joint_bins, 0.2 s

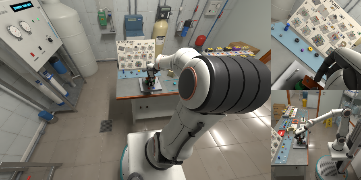R joints 10 3 121 13 22 -36, 614 -54 100, 3 -5 -100, 100 6 3, 8, tips 24 45 155, 26 84 157, 9 64 89, -14 60 80, -31 59 72. Torso joints 459. Base. Camera 17 148 671, 63 -7 -77, -11 -99 0

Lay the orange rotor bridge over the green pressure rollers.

126 127 132 127 119 133 0 128 128 128 128 128 128 128 128 128 128 128 128 128 128 128 128 128 128 128
